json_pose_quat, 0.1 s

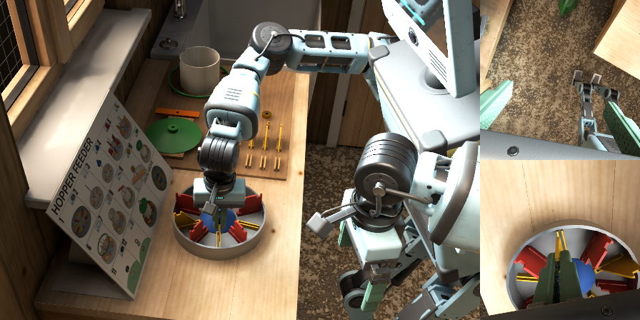R 519 2 108, -1 1 -100, 99 -13 -1, 3. L 359 376 398, 0 0 -100, 0 -100 0, 110. Base. Camera 633 862 1082, -13 -73 -67, -99 15 4
{"right": {"position": [0.519, 0.002, 0.108], "rotation": [0.005, -0.750, -0.661, 0.000], "gripper": 0.003}, "left": {"position": [0.359, 0.376, 0.398], "rotation": [0.000, 1.000, 0.001, 0.001], "gripper": 0.110}, "base": [0.000, 0.000, 0.000]}

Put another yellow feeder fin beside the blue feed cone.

{"right": {"position": [0.520, 0.001, 0.092], "rotation": [0.004, -0.750, -0.662, -0.001], "gripper": 0.000}}
